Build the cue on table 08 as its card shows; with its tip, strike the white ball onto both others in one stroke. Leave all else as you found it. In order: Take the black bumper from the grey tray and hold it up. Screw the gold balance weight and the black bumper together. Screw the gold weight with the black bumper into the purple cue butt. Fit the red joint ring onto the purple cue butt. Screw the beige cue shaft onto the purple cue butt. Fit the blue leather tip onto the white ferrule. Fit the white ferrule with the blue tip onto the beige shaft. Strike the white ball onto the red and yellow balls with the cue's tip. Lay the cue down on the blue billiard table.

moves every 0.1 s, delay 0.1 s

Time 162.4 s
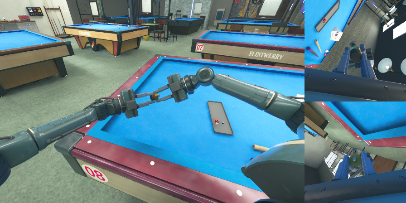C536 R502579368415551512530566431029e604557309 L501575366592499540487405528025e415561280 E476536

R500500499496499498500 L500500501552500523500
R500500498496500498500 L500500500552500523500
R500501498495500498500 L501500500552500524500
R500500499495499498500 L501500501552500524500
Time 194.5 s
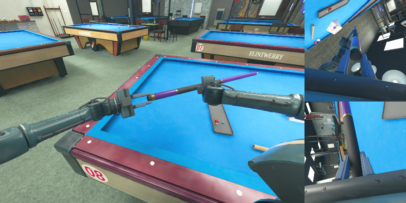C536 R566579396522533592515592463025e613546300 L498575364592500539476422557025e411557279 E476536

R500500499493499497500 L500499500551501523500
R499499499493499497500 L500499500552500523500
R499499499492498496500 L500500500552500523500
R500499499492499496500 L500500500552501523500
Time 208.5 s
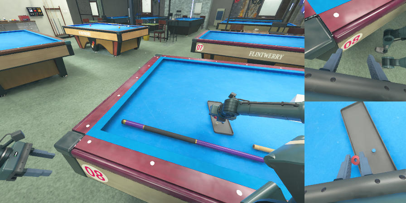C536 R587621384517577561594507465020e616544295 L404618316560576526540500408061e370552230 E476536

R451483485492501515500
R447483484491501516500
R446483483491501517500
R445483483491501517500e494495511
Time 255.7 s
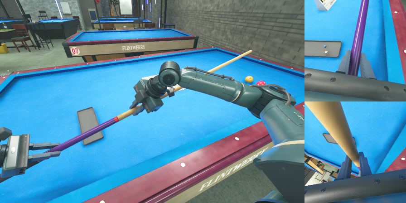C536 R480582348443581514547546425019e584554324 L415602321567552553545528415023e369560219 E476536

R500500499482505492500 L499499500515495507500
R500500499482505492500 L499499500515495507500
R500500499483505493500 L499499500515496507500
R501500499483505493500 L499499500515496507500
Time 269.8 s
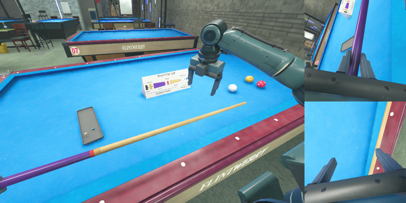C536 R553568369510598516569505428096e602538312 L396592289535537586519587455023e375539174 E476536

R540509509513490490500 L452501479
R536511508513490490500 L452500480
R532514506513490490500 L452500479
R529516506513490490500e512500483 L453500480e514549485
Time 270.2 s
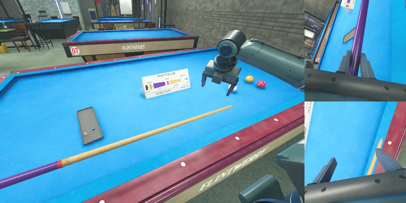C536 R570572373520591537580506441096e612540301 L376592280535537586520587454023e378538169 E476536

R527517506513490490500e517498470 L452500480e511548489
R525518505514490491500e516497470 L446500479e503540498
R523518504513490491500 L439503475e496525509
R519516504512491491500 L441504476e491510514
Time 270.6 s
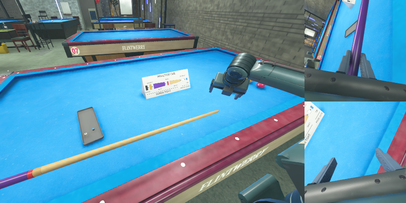C536 R581580375525578557589504455096e619540288 L359592272534537586519587455023e380547166 E476536

R515511503509493493500 L457500483e490499513
R510508501505496496500 L471497489e492496511
R505504501 L480497493e493497509
L487498497e495497506
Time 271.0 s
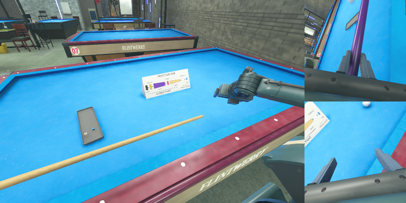C536 R588585376526568569594500465096e623539281 L340593264534538586520587454023e377549172 E476536

R501501500500500500500 L494499499e497500503
Le499501502
L500498500
hold
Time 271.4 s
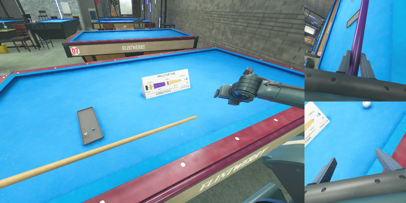C536 R588585376526567569594500465096e623539280 L336593263533538587520587455023e376548174 E476536

L500499500500501501500 B499501501
R500500500 B496505508
B491511521
B485518535
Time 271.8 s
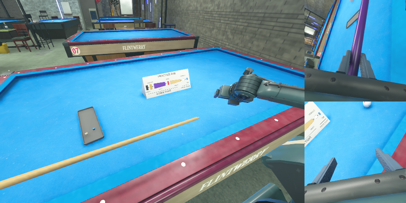C536 R588586376526567569594500465096e622539280 L337593263534538586520587454023e375547174 E476536

B480524547
B476529556
B473532561
B472532563
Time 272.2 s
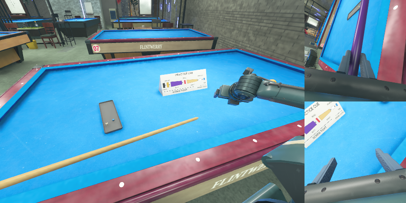C536 R588586376526567569594500465096e623539280 L336593263533538586520587454023e376548174 E476536

L500498500501500501500 B473531561
L501498500 B476528556
B479524547
B484518535
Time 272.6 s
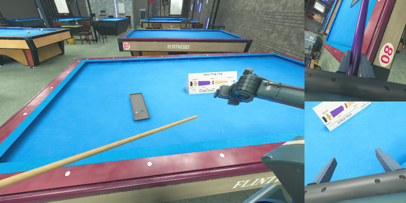C536 R588585376526567569594500465096e623539281 L336593263533537587520587455023e376548174 E476536

B491512522
B498505510
B504503511
B510506524
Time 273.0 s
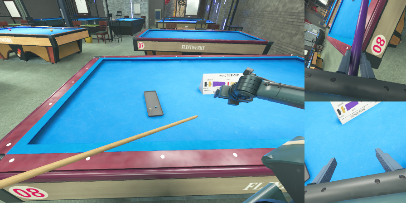C536 R588585376526567569594500465096e623539281 L337593263533537587520587455023e376548174 E476536

B516512542
B522517557
B525520566
B526521570
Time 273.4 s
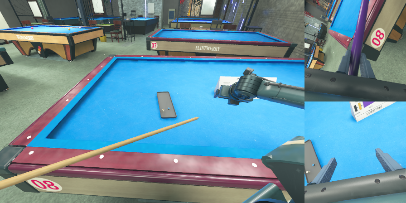C536 R588585376526567569594500465096e623539281 L337593263533537587520587455023e376548174 E476536

B526521569
B524519564
B520516554
B515512540
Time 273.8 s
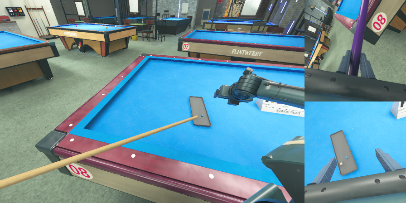C536 R588585376526567569594500465096e623539281 L337593263533537587520587455023e376548174 E476536

B509507524
hold
hold
hold
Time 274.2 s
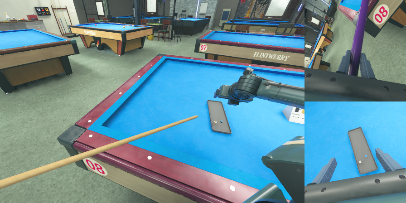C536 R588585376526567569594500465096e623539281 L337593263533537587520587455023e376548174 E476536

hold
L499500500
hold
hold
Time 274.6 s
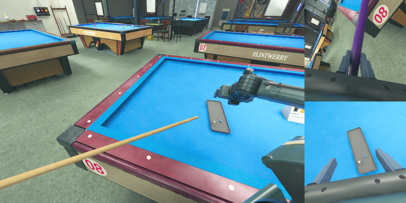C536 R588585376526567569594500465096e623539281 L337593263533537587520587455023e376548174 E476536

R502507501500500500460
R505517502499500500460
R509532505498501501460
R512543507498501502462
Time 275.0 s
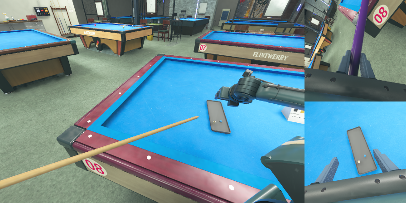C536 R589589377526568569594499465082e623539281 L337593263533537587520587455023e376548174 E476536

R514551507497501501500
R515553507497500501500
R515553507497500501500
R514548507497501501500
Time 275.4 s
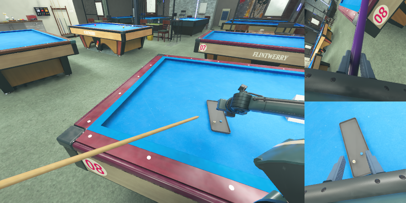C536 R594609380526571566593500464046e621541286 L337593263533537587520587455023e376548174 E476536

R509536505498501501500
R506522503
R503511501
hold
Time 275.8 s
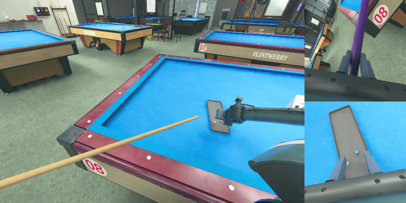C536 R599625382525573563593500463044e618544292 L337593263533537587520587455023e376548174 E476536

R500500500
hold
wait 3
R501499500
hold
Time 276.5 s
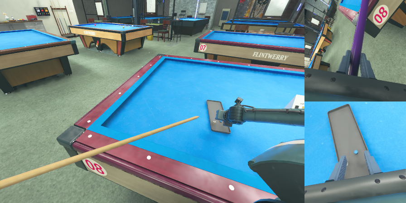C536 R599626382525573563593500463044e618544292 L337593263533537587520587455023e376548174 E476536

hold
hold
R502506505500500500479
R504512511
R505516514
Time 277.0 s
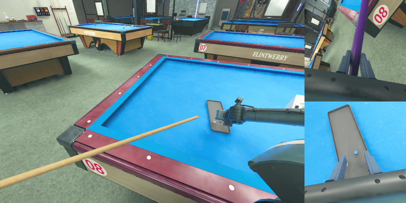C536 R599626383525573564593500463041e617545293 L337593263533537587520587455023e376548174 E476536

R506515513
R505513510
R503511507
R502508505
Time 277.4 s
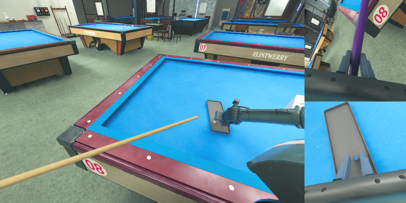C536 R601633388525573563593500463023e614548298 L337593263533537587520587455023e376548174 E476536

R502505504
hold
hold
hold
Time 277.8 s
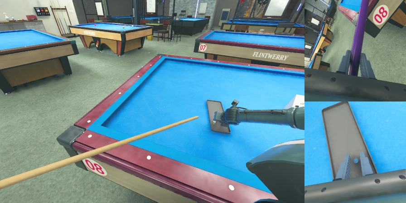C536 R602635390525573563593500463023e613549299 L337593263533537587520587455023e376548174 E476536

R500500500500500501477
hold
hold
hold
hold
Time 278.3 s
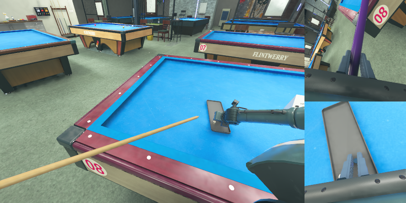C536 R602635390525573563593501463010e613549299 L337593263533537587520587455023e376548174 E476536

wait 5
R500499500
R500496500
R500491500
R500486499
R496485497
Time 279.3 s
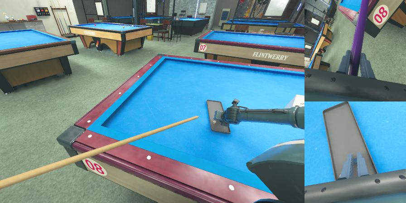C536 R602633390525573563593501463010e614548299 L337593263533537587520587455023e376548174 E476536

R489488493
R482493489
R476498486
R477501486
